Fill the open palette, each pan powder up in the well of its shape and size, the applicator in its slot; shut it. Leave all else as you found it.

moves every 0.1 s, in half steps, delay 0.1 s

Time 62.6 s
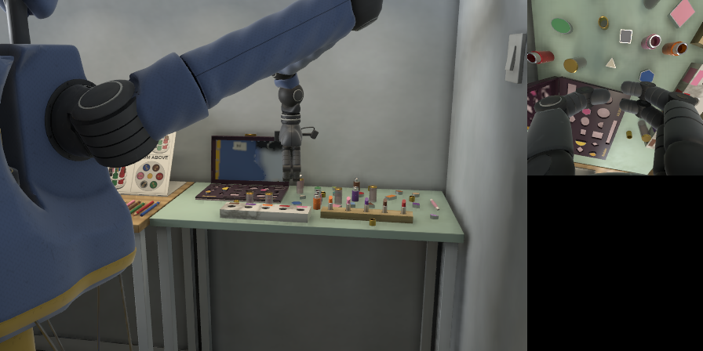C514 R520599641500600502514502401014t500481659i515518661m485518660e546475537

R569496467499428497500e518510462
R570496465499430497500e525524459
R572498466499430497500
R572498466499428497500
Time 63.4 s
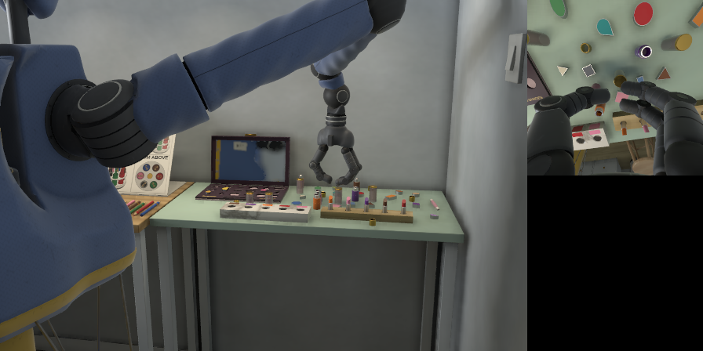C514 R552599626499600500594501466014t500481659i515518661m485518660e553478520

R544514477499456497500e504506489
R526516488501472498500
R511514493501486498500
R502506497
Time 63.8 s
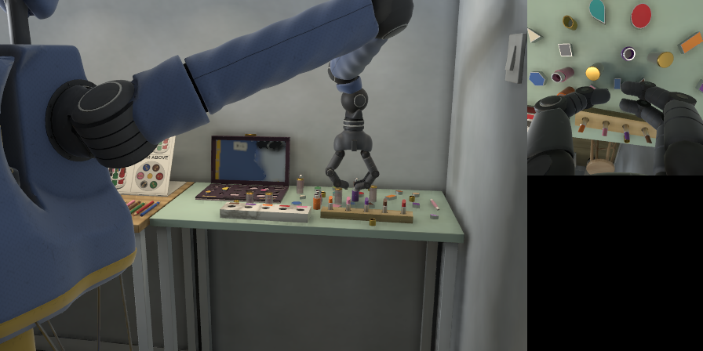C514 R561603622500600500600500494014t500481659i515518661m485518660e554479518

hold
R496496500500500500500
hold
R498500499
R500516500
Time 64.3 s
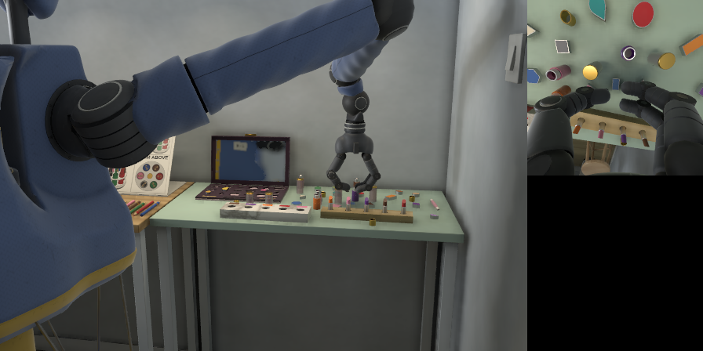C514 R561603622500600500600500495014t500481659i515518661m485518660e554480518

R501532498e512536512
R501540498498498499500e517550506
R498538499e514542504
R498528499e509528505
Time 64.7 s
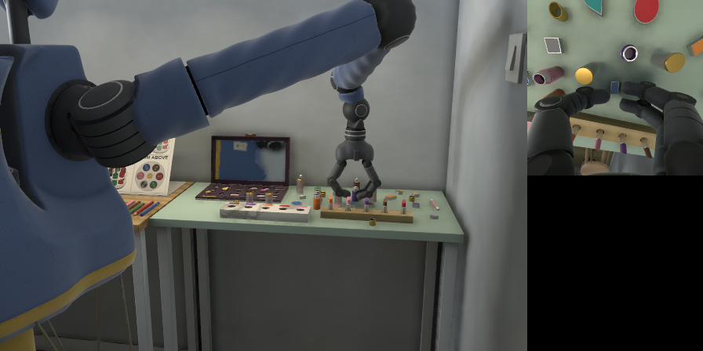C514 R562611622500600499600500496014t500481659i515518661m485518660e557487519

R497514501
R497504498
hold
R498498499
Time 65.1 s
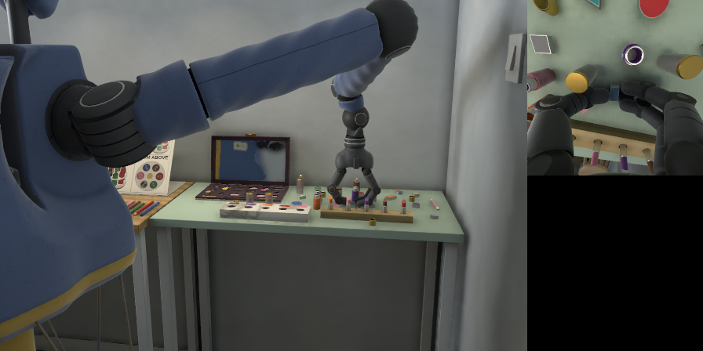C514 R562614622500600499600500496014t500481659i515518661m485518660e557489519

hold
hold
hold
Rt500505500i500494500m500495500
hold
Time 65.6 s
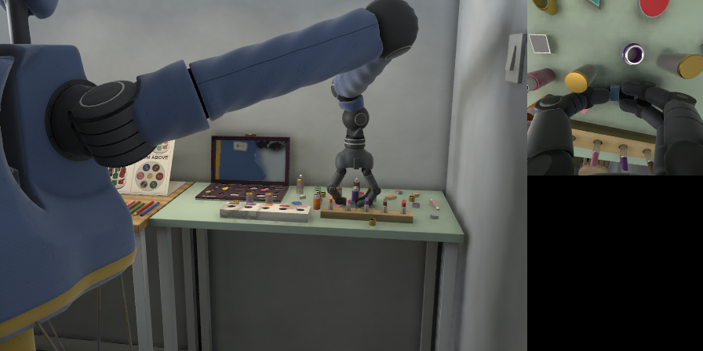C514 R562615622500600499600500496013t500482659i515517661m485517660e557489519

Rt500505500m500495500
Rt500500499i500499499m500500499
Rt500501498i500498498m500499499
Rt500503497i500496497m500497498
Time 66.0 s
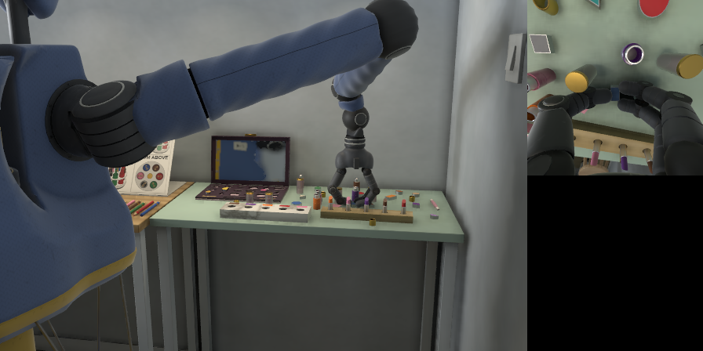C514 R562614622500600500600500496009t500483659i515514661m485515660e557489519

Rt500505497
Rm500496498
hold
hold
R497482498
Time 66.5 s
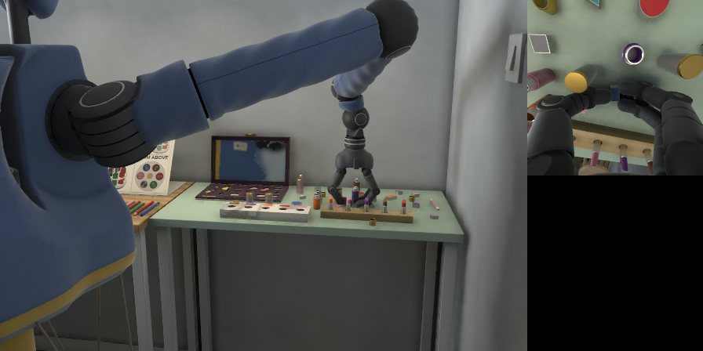C514 R562615622500600499600500496008t500484658i515514660m485515660e557489519

R496466495t500503499i500497499m500497499
R494446482
R490434470500502500500
R482438464500504500500
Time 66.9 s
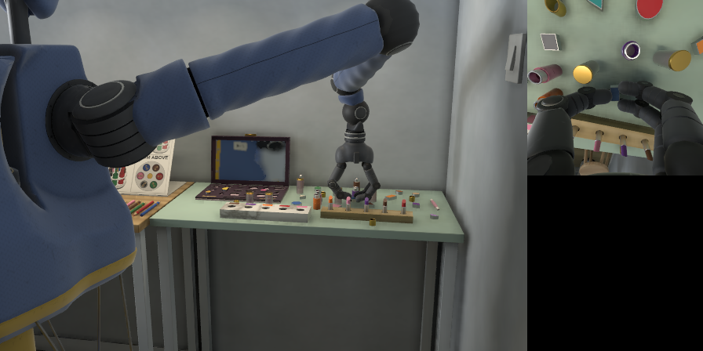C514 R561606619500600500600500496008t500484658i515514660m485515660e557484513

R476456469500506500500i500498499
R467476489499514502500e498492492
R456490511499524502500
R444496527497530501500
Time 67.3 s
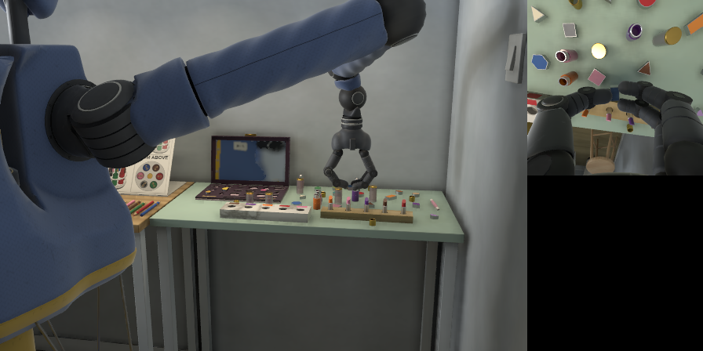C514 R556598615500600500599500487008t500484658i515514660m485515660e557482510

R437498534497534501500
R435496538500538500500
R435498538500538500500e492502544
R435496538500536500500e489500545
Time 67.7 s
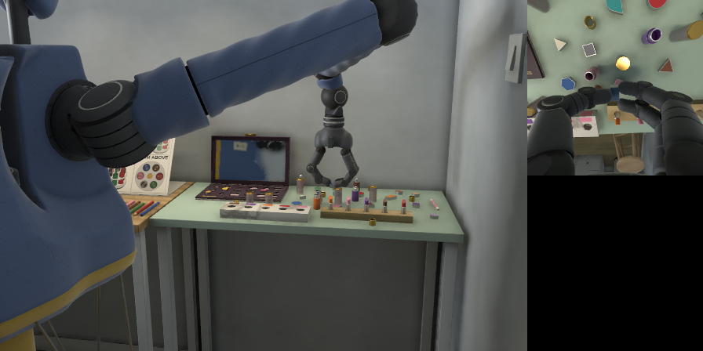C514 R542599623500600500592500461008t500484658i515514660m485515660e555482519

R435496538499536502500e491506546
R435496538499538502500e491508546
R435498538500538500500e488506547
R435498538500538500500e488506547
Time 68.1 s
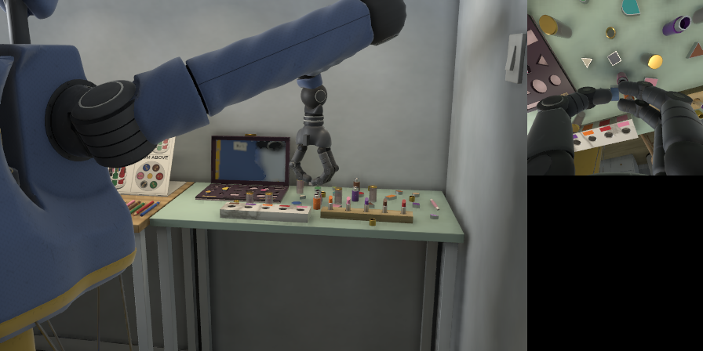C514 R528598631500600499577500437008t500484658i515514660m485515660e551482530

R436496536500536500500e488508547
R435496538500536500500e485508547
R435498538500538500500e484512549
R435496538500538500500e479500550
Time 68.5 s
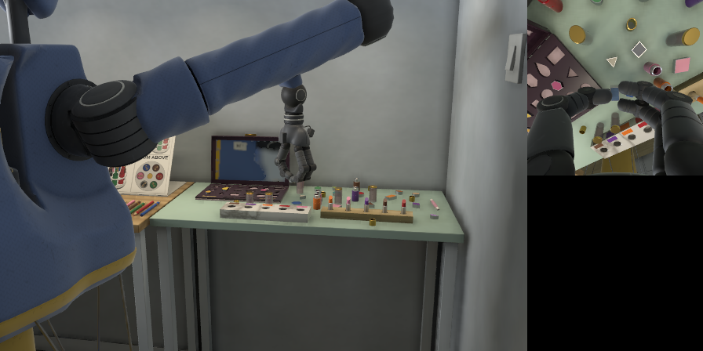C514 R514599639500600499557499418008t500484658i515514660m485515660e548483541

R434496540502538501500e467478550
R434496540502536501500e466480552
R435496538499536502500e473500552
R436498536499538502500e476512551
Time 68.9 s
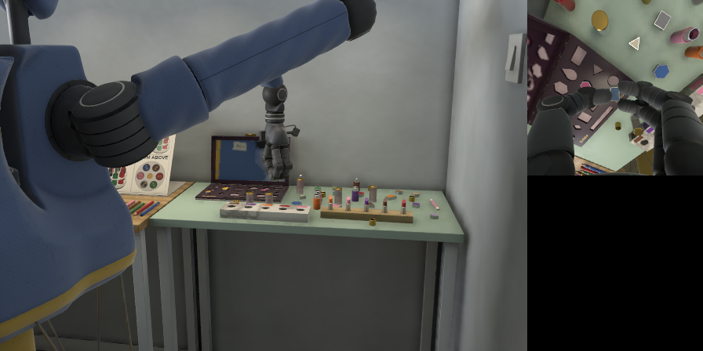C514 R500598648500600500531500405008t500484658i515514660m485515660e540479553

R436500536500538500500
R435496538500536500500
R435498538500536500500
R436508536500536500500
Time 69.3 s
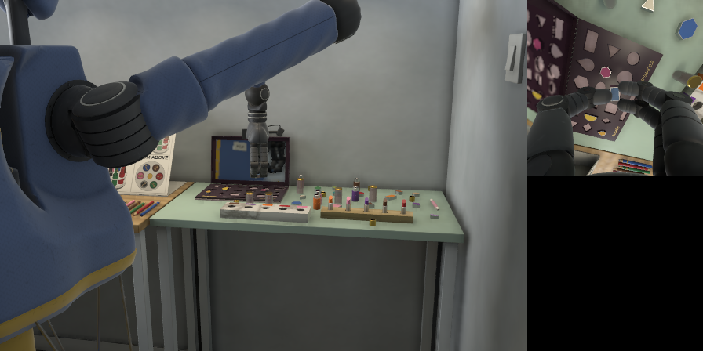C514 R486598656499600499503499400008t500484658i515514660m485515660e534481565

R439520536500534500500e466506552
R452536529500528500500e463496546
R463544522502522501500e476512537
R479538511502512501500e493526524
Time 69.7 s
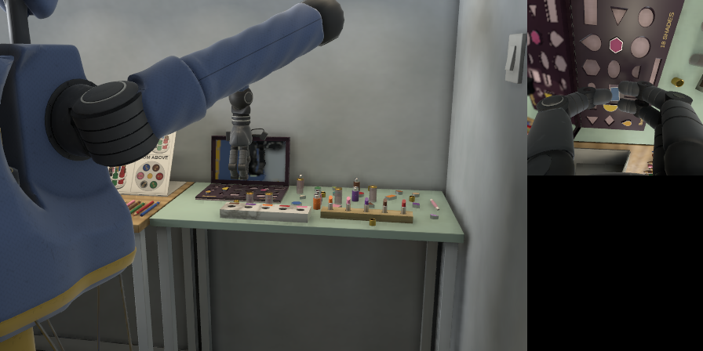C514 R475605663499600499479499402008t500484658i515514660m485515660e527482575

R491522504503506499500
R496508500
R496500500500500500500
hold
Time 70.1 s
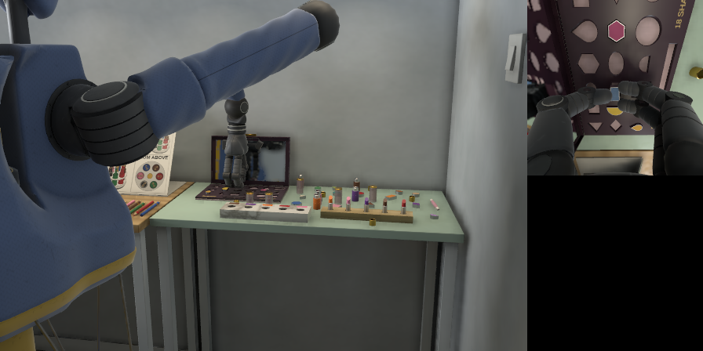C514 R473610664499600500474500403008t500484658i515514660m485515660e527485576

hold
R497502498500504500500
R496506495499506497500
R495506497499504497500
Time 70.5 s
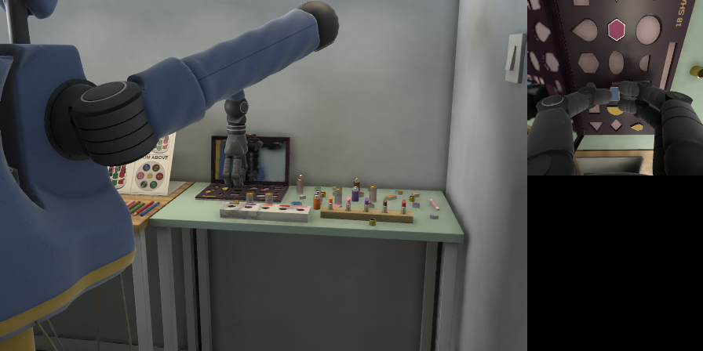C514 R472610664499600499472499404008t500484658i515514660m485515660e526485577

R496506500
R498506499
R498506499
R498506499
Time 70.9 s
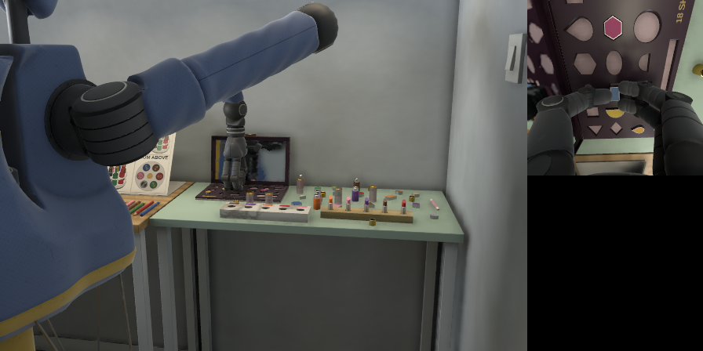C514 R472612664500600499472499404008t500484658i515514660m485515660e526486577

R498506499
hold
hold
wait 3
R498498499
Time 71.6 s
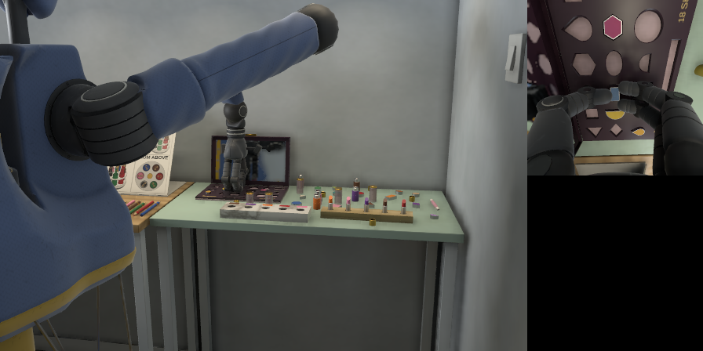C514 R472613664500600499472499404008t500484658i515514660m485515660e526487577

hold
hold
hold
Rt500502499i500499500m500497498
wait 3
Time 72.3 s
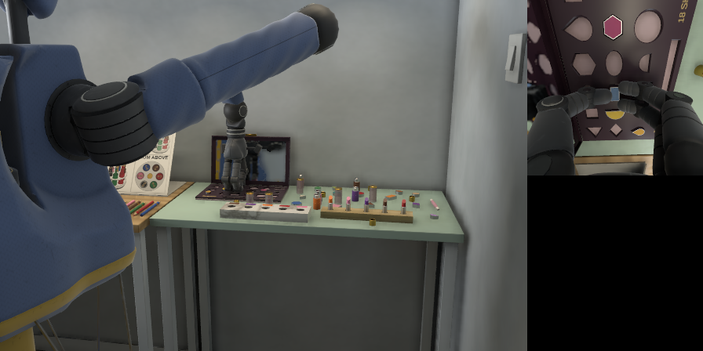C514 R472613664500600499472499404008t500484658i515514660m485515660e526487577

hold
Rt500501500m500499499
Rt500499500i500501500m500501500
Rt500498500i500502500m500502500
Rt500497500i500503500m500503500
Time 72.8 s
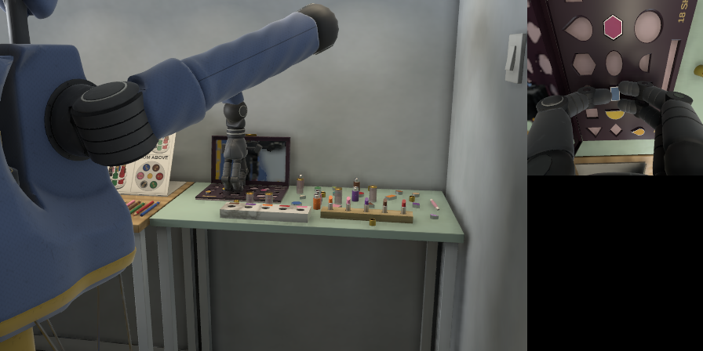C514 R472613664500600499472499404009t500483658i515515660m485516660e526487577

Rm500502500
hold
Ri500502500
Rt500499500
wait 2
R498484499500502500500t500499501
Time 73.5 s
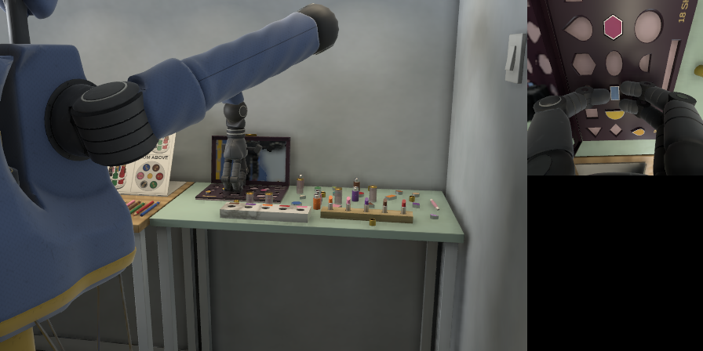C514 R472613664500600499472499404014t500481658i515517660m485517660e526487577

R502468497500506500500
R517444487500516500500
R535430477501530498500
R557444467501546498500
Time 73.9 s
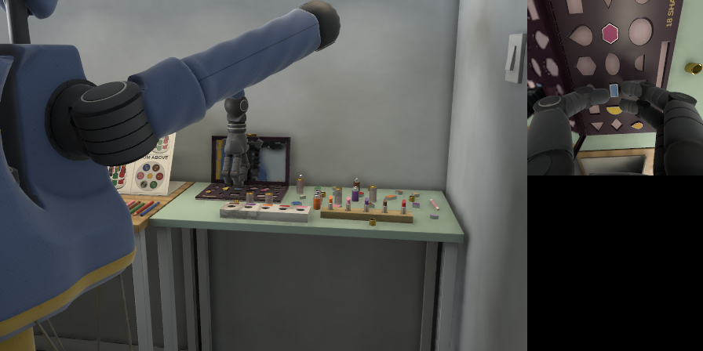C514 R476604662500600500463499407015t500480659i515518660m485517660e530482571

R571468459501558498500e533478441
R583486455501566498500e532474435
R584492453501568498500e539496435
R587498449501570498500e547518433
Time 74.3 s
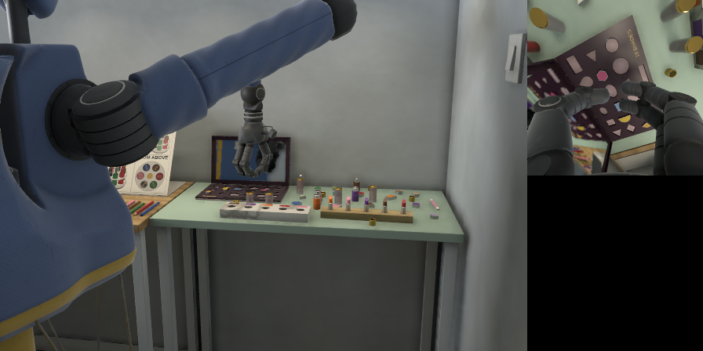C514 R492598653501600501426501433015t500480659i515518660m485517660e538478557

R588498450501570498500e545520434
R587498452501570498500e542522434
R584496453504570498500e540524433
R584498453504568498500e535518435
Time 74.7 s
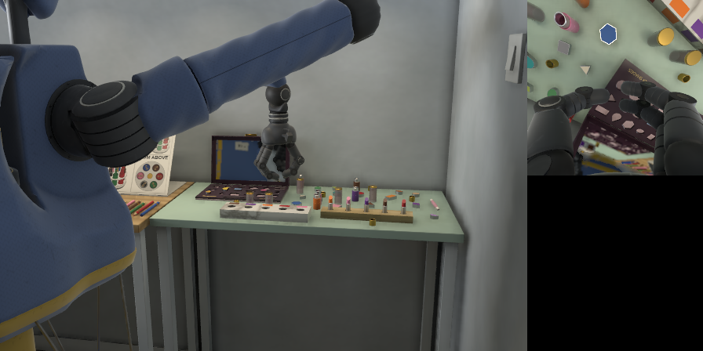C514 R512598643502600502402502480015t500480659i515518660m485517660e548483541

R586498451503568499500e522494436
R586498451503570499500e518494439
R586494451504570498500e524512437
R587496452504570498500e527524437
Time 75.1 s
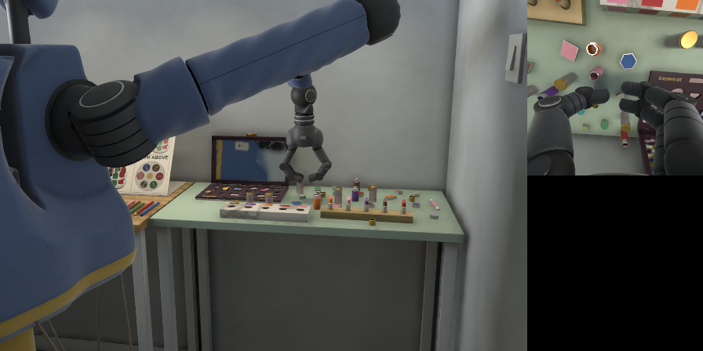C514 R532598633504600503406503533015t500480659i515518660m485517660e553483526

R587498452503570499500e524526440
R584498453504568500500e523526439
R586498451505568499500e520526440
R586496451505570499500e518528443
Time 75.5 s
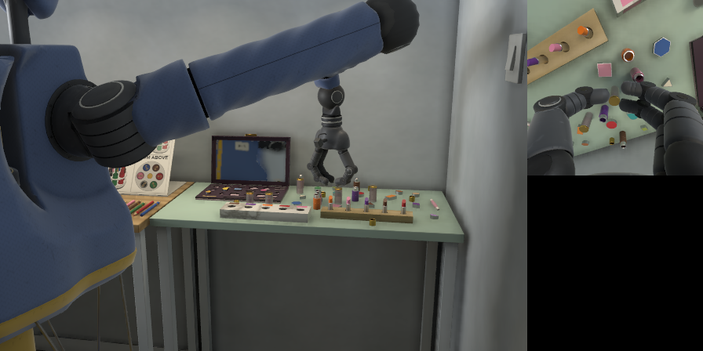C514 R552598622505600504436500576015t500480659i515518660m485517660e558488511

R584496453504568500500e516528447
R586496454504568500500e514526450
R586498451504570500500e513526452
R586498451507570500500e510524452
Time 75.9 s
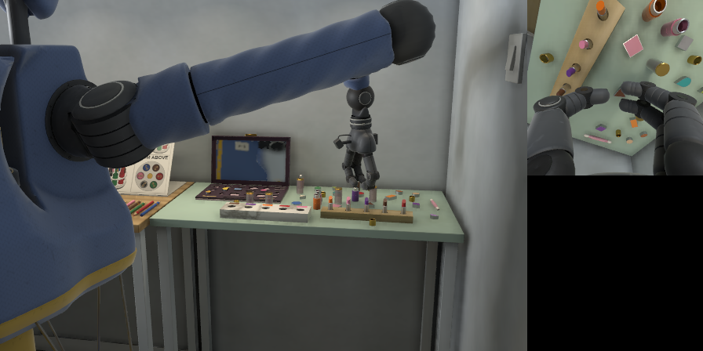C514 R572598612507600505483496599015t500480659i515518660m485517660e562493499

R587498452507568500500e508522456
R587496452507568500500
R584494453507570500500
R583498452506568501500
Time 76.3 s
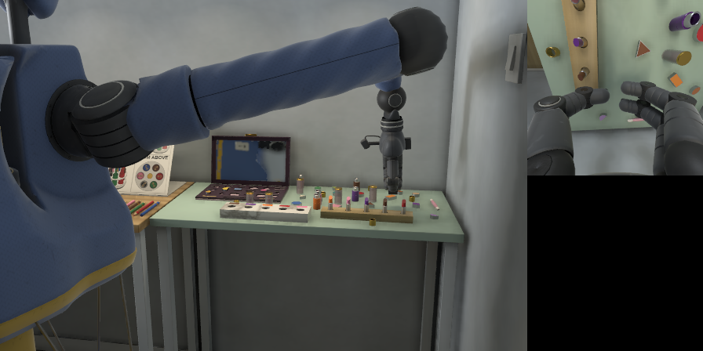C514 R592598602509599506536491593015t500480659i515518660m485517660e563498490

R581500455506564501500e504520474
R569506462507556500500e503518479
R554512469505544499500e504518486
R530516481503526499500
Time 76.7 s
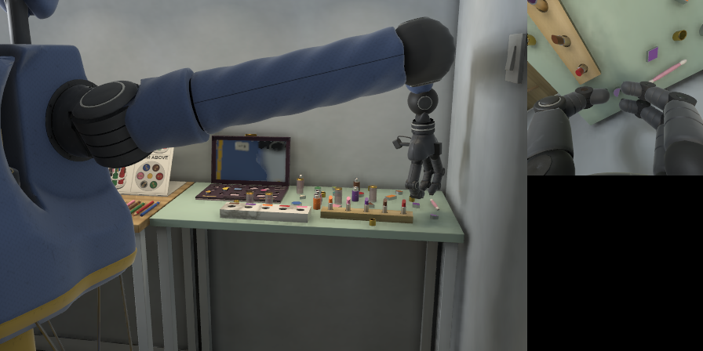C514 R609600593510599507574488566015t500480659i515518660m485517660e564502484

R514512492501512498500
R504506498501504498500
hold
hold
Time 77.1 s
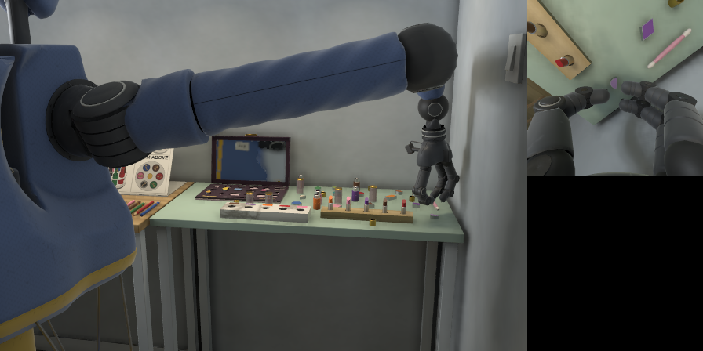C514 R612603591511599507579487559015t500480659i515518660m485517660e564503484

hold
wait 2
R496496500
hold
hold
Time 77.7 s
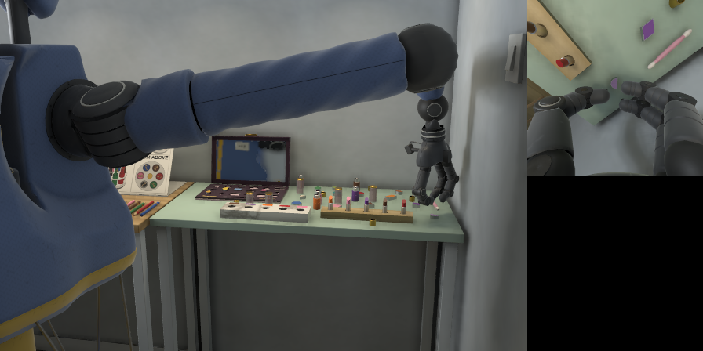C514 R612603591511599507579487560015t500480659i515518660m485517660e564503484

hold
R497494501496492502500t500501499
R498494503495482504500t500501499
R496494507492470509500t500501500
R496496507488460512500
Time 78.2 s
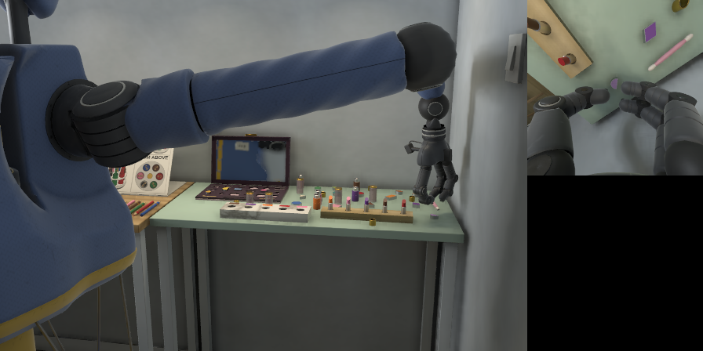C514 R612603591508600505573491567014t500481658i515518660m485517660e564502488

R495496509490464508500
R495496504494476506500
R497494501498488503500
hold
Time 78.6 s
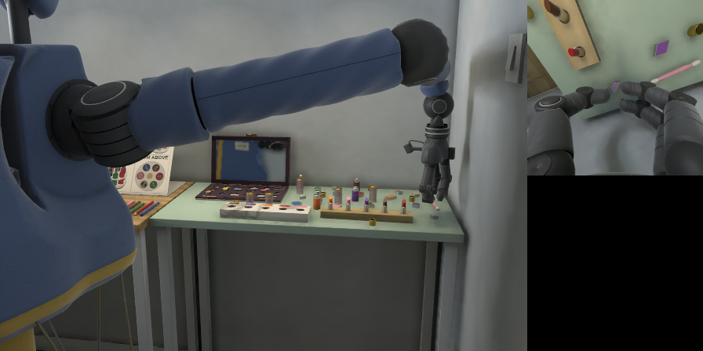C514 R611603593500600500556500583014t500481659i515518660m485517660e564500495

hold
hold
R496516500e501506510
R496534500
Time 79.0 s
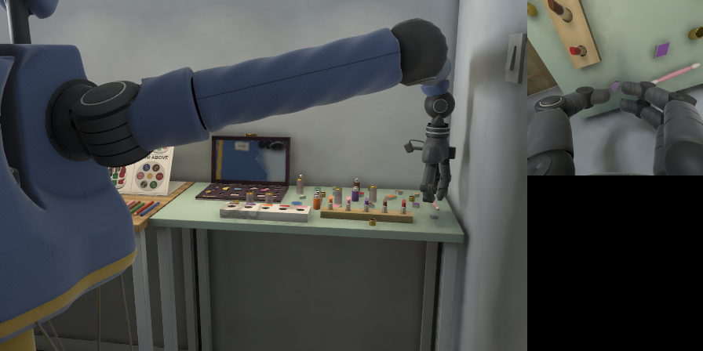C514 R611604593500600500556500583014t500481659i515518660m485517660e564500495

R497540501500500500500
R498536499
R498526499
R497516498
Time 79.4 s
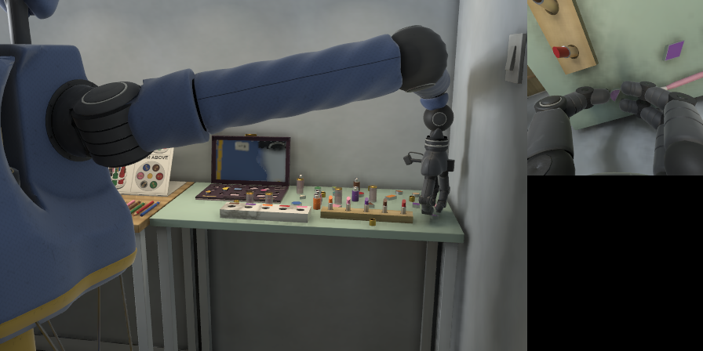C514 R611613593500600500556500583014t500481659i515518660m485517660e564504496

R497506498
hold
hold
Rt500504500i500496500m500496500
Rt500505500i500495500
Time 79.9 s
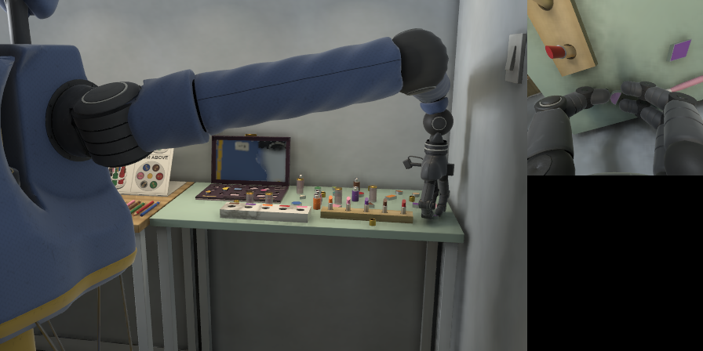C514 R611614593500600500556500583013t500482659i515517660m485517660e565505496

Rm500495500
Rt500504500i500495500m500495500
Rt500499500i500495500m500500501
hold
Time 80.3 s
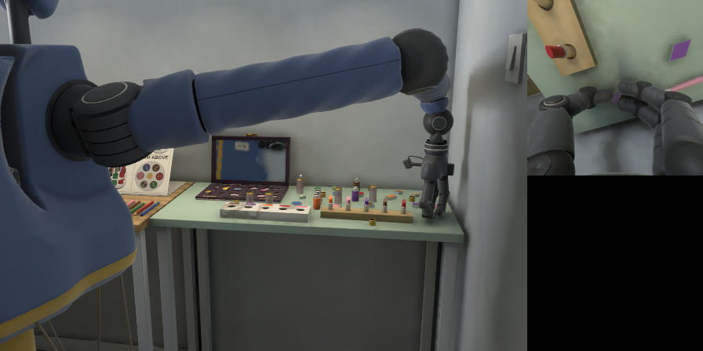C514 R611614593500600500556500583004t500485659i515511660m485514661e565505496

Ri500495500m500500499
Rt500502499i500500499m500497499
Rt500504498m500497498
Rt500505500i500499500m500495500
